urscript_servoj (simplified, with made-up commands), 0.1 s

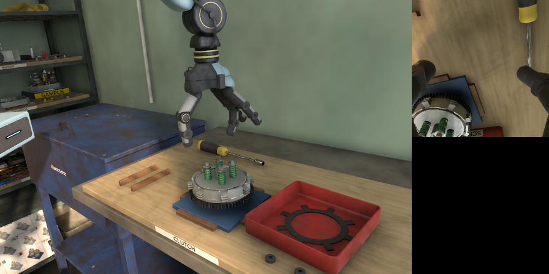R joints -4 32 16 105 -12 44 -8, 678 174 121, 0 0 -100, 83 55 0, 102, tips 0 -68 176, 30 121 161, 0 57 178, -30 124 157. Torso joints 498. Camera 723 -590 371, -7 94 -32, 100 5 -7
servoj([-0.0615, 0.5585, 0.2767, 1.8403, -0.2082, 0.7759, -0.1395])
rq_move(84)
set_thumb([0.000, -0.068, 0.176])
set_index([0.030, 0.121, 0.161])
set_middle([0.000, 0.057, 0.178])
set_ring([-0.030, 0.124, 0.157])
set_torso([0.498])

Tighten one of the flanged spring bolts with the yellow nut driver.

servoj([-0.1301, 0.5975, 0.3021, 1.8175, -0.2440, 0.7677, -0.1583])
rq_move(112)
set_thumb([0.000, -0.060, 0.176])
set_index([0.030, 0.125, 0.157])
set_middle([0.000, 0.046, 0.178])
